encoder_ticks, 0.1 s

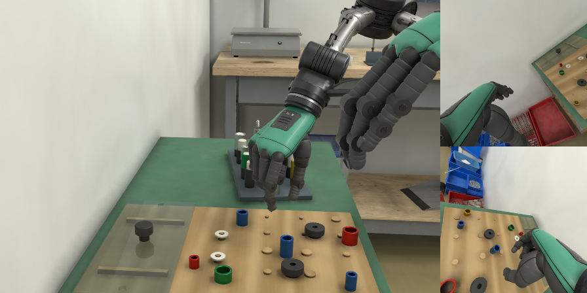R joints 131 41 -114 113 87 -45 32, 513 -28 906, 0 -2 -100, 72 70 -1, 21, tips 15 22 124, 15 72 126, 6 43 74, -10 40 66, -22 39 59. L joints 107 78 -51 122 88 -99 41, 440 295 1094, 0 1 -100, -100 1 0, 96, tips 15 12 123, 21 -106 124, 4 -106 125, -13 -107 122, -28 -104 102. Torso joints 161. Base. Camera 603 702 1227, 1 -95 -31, -100 -1 1
3533,2513,749,3339,3042,1539,2407,21,15,22,124,15,72,126,6,43,74,-10,40,66,-22,39,59,3267,2941,1468,3441,3050,923,2515,96,15,12,123,21,-106,124,4,-106,125,-13,-107,122,-28,-104,102,161,0,0,2048

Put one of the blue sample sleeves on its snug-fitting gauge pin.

3505,2455,748,3330,2979,1555,2495,20,15,22,124,15,71,126,6,43,74,-10,40,65,-22,39,59,3268,2940,1469,3441,3050,923,2516,96,15,12,123,21,-106,124,4,-106,125,-13,-107,122,-28,-104,102,161,0,0,2048
